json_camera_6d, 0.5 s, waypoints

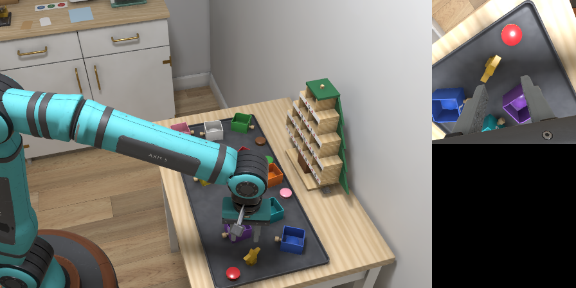R 72 227 1143, 1 73 68, -100 -4 5, 44. Camera 1050, -1 -73 -68
{"arm": {"position": [0.072, 0.227, 1.143], "rotation": [-0.066, 0.684, -0.727, -0.998, -0.039, 0.054], "gripper": 0.044}}

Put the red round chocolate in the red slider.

{"arm": {"position": [0.043, 0.294, 1.135], "rotation": [0.011, 0.677, -0.736, -1.000, 0.014, -0.002], "gripper": 0.044}}
